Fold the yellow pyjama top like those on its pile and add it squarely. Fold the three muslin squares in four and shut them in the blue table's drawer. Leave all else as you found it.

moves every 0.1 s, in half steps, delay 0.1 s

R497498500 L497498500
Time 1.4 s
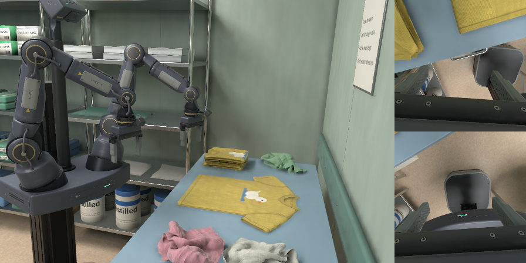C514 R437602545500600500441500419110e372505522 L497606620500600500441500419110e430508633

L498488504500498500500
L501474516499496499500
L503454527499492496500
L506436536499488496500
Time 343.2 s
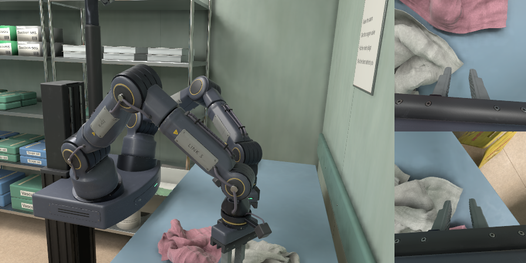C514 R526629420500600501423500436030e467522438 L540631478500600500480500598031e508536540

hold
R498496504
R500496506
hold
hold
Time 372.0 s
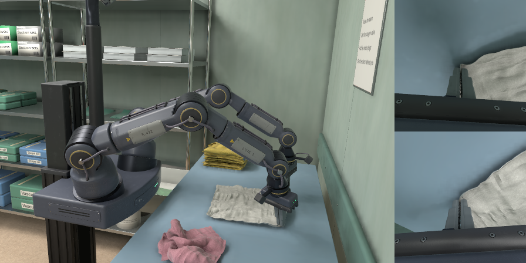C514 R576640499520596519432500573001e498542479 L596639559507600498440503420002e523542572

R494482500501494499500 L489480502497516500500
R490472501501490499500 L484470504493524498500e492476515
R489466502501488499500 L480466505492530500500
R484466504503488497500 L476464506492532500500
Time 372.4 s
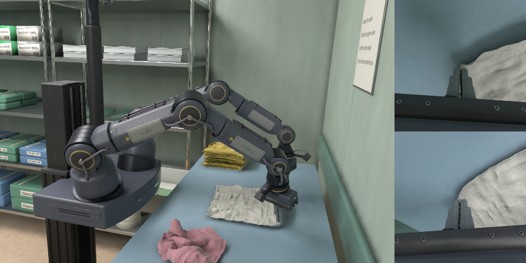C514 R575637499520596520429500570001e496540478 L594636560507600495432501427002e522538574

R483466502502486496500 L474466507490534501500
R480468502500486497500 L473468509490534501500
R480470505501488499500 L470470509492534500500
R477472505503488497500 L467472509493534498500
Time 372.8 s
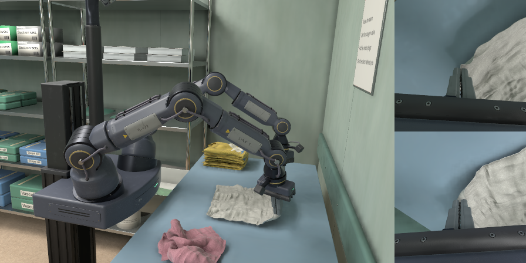C514 R572630500519595523422501563001e493534475 L589629561505599486416496446002e519531581

R474474505502486496500 L467472509492534497500
R472474505500484494500 L466474510490532495500
R469474507499484493500 L463474510490532493500
R466474507500484492500 L460474510490532493500
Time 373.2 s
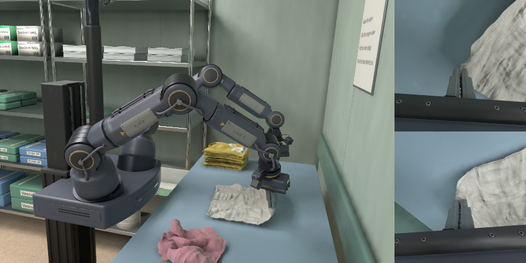C514 R567624501520595526416503554001e489528473 L582623563503598479405496469002e514525589

R461474508500484492500 L457476510490532493500
R457476507500484492500 L454478510490532493500
R454478510500482492500e470470476 L451478512489532491500
R454480510500482492500e471474478 L451482512489532491500
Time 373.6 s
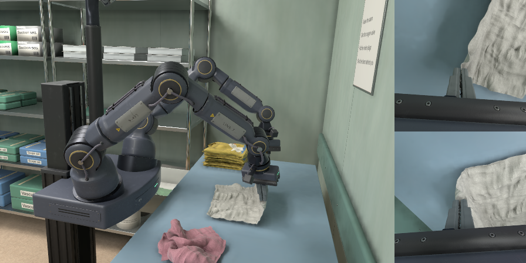C514 R559619503523593528411508544001e483520469 L574618565503596471400501493002e508519598

R456484511499484490500e472476482 L451484512490532493500
R457490510498484491500 L453488511490532493500
R457492510499484493500 L454492510492532491500
R457498510499484490500 L454500510492532488500
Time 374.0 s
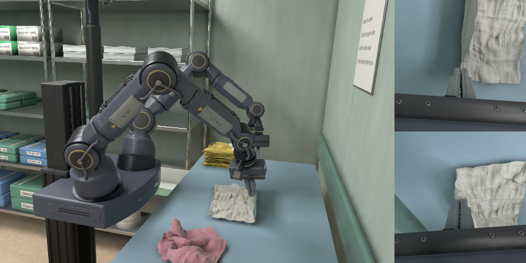C514 R550616505526592531406515532001e476515465 L563615568501593463402508517002e501514607

R459502508496482487500 L456504511494530484500
R460508507496482487500 L456508511494528481500
R459512508496482487500 L453510511494530481500
R461514508496482487500 L456516511495530483500
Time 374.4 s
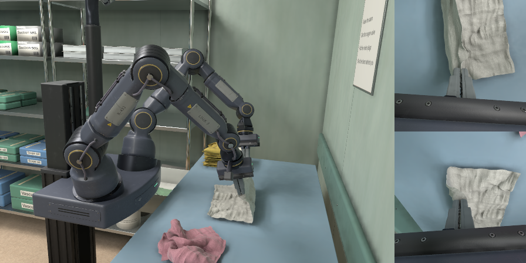C514 R541616507529590533405524519001e471511462 L554616570503591458410520538002e495512613

R460518510495482486500 L456520511495530483500
R461520508495482486500 L457520510495528483500
R461520508496482487500 L457520510494530481500
R466522507496484487500 L461522508494530481500
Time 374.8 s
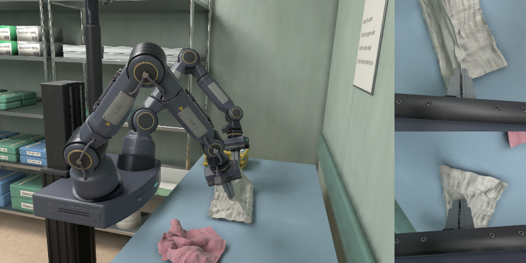C514 R533620509534588534406534505001e469510461 L544620573505589454424533556002e490512620

R466524507493482487500 L463524510495530483500
R467524506492482486500 L466526507496528481500
R470528506491484484500 L467528506497526479500e489524541
R470532506491484484500 L469530507498526477500e488534549
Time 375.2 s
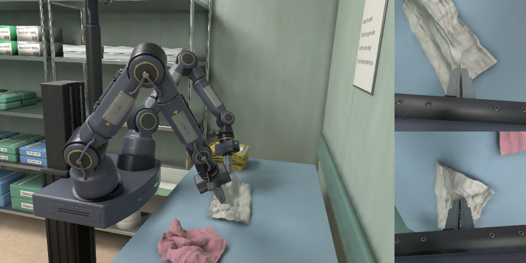C514 R525626510539585535411545489001e471510464 L536626574507586449446546571002e487517629

R471532507491484484500 L471532507498526477500e491540552
R473536506491482484500 L473536506498528477500e492548556
R474538505491484484500 L474538505497526479500e491558558
R480530502493486487500 L480530502498520483500e490552551
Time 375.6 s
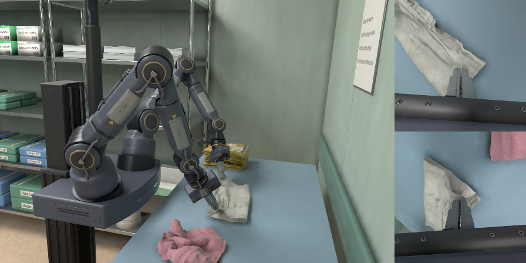C514 R520633512544583534418553477001e475512469 L531633576510584447467553578002e485523638

R486520499495490491500 L487520501499514487500e492540535
R492512500497496494500 L492510500499508493500
hold
hold
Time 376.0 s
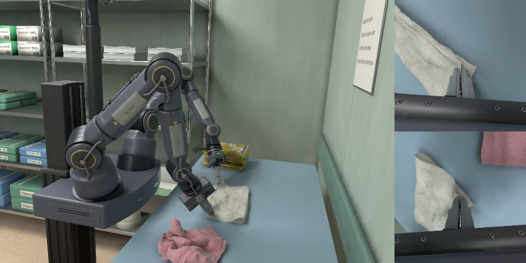C514 R517638512548581535425558469001e479515475 L528638576512582444481557580002e483532646

R497498497 L499498499
hold
hold
R497498497
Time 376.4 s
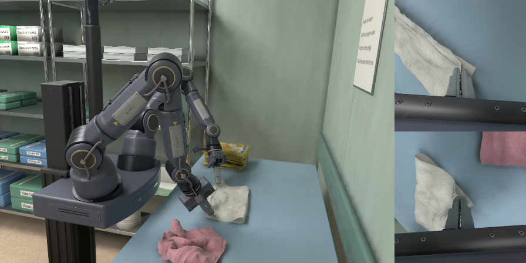C514 R517638512548581535425558469001e479515475 L528638576512582444481557580002e483532646

R497500494
hold
hold
hold
R499500501499498496500e505502514 L494500503497500500500
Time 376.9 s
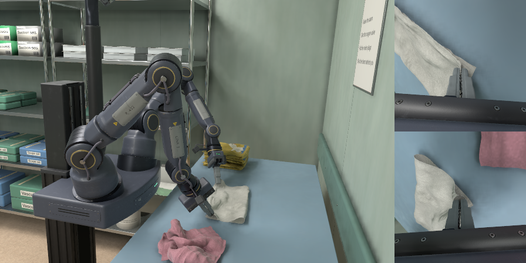C514 R517639512548581535425558469001e479516474 L528638576512582444481557580002e483532646

R500502503499498490500e510506523 L490502504492498500500
R501502501499498487500 L490504504490496501500
R501502501499498487500 L490504504492498500500
R500500500499498493500 L493500501496500498500
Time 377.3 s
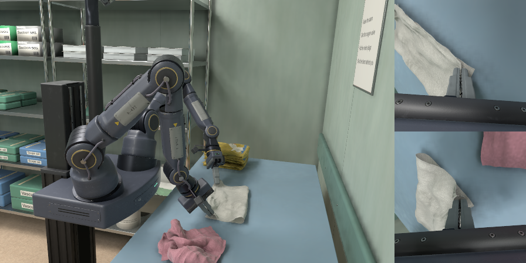C514 R518639512552578535429562468001e481517477 L527639577512579440480561576002e480537650

hold
R499498499
L499498499500500500500
hold
hold
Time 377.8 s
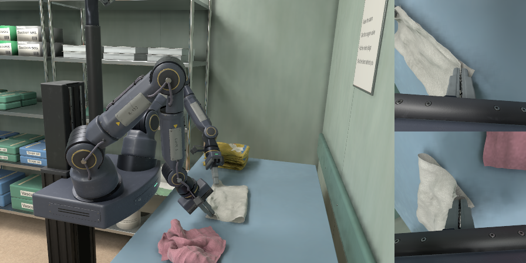C514 R518639513554576535431564467001e482518479 L526639577513578439480563575002e478539652

R499498499500500500520 L497498500500500500520
hold
hold
hold
hold
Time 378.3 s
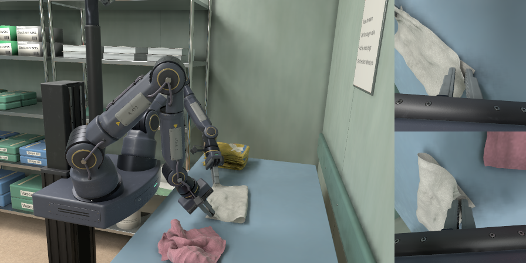C514 R518639513554577535431564467011e482517478 L526639577513578438480563575021e478539653

R496502498
hold
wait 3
R489500494 L495498507
R474496486 L492494521500498500500
